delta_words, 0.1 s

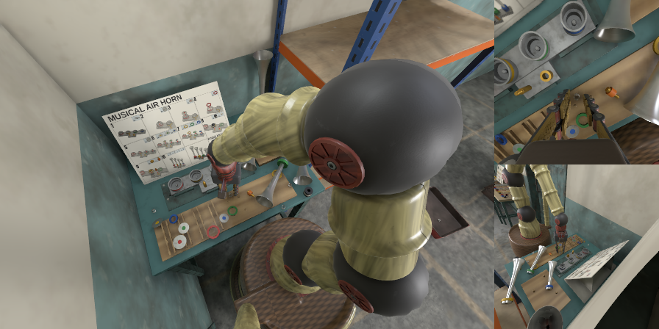R -65 735 312, 0 100 0, 100 0 -6, 28. Camera 778, 0 86 51, 100 0 0

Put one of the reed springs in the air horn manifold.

R down 10
